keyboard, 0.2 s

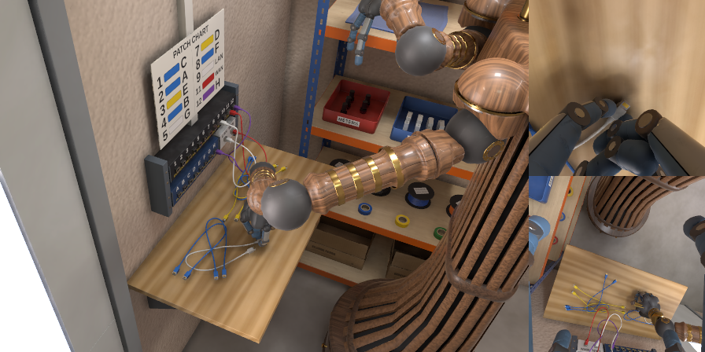R 384 662 1341, 13 97 -21, -71 -5 -70, 195, tips 0 -110 179, 109 0 179, 0 109 179, -109 0 179. L 50 1231 1078, 2 100 0, 95 -2 31, 0, tips 0 -21 146, 14 -1 182, 0 24 105, -14 0 181. Base. Camera 1254, 3 66 75, 100 -5 0

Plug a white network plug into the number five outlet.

L> d3 r3
